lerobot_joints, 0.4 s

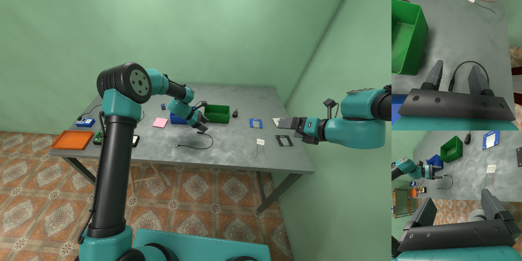R joints 11 4 121 52 29 124, 486 -299 279, 60 52 -61, 16 -83 -54, 94. L joints -7 53 84 42 47 67, 668 27 77, 1 -77 -64, -100 0 0, 55. Camera 49 9 700, 67 8 -74, 11 -99 0
{"right_j1.pos": 10.7, "right_j2.pos": 4.1, "right_j3.pos": 121.2, "right_j4.pos": 51.6, "right_j5.pos": 29.1, "right_j6.pos": 123.9, "right_grip.pos": 100, "left_j1.pos": -7.5, "left_j2.pos": 52.6, "left_j3.pos": 84.2, "left_j4.pos": 42.4, "left_j5.pos": 47.2, "left_j6.pos": 66.9, "left_grip.pos": 58}

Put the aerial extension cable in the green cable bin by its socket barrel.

{"right_j1.pos": 10.7, "right_j2.pos": 4.0, "right_j3.pos": 121.2, "right_j4.pos": 51.6, "right_j5.pos": 29.1, "right_j6.pos": 123.9, "right_grip.pos": 100, "left_j1.pos": -4.9, "left_j2.pos": 54.7, "left_j3.pos": 83.6, "left_j4.pos": 42.7, "left_j5.pos": 47.3, "left_j6.pos": 63.8, "left_grip.pos": 38}
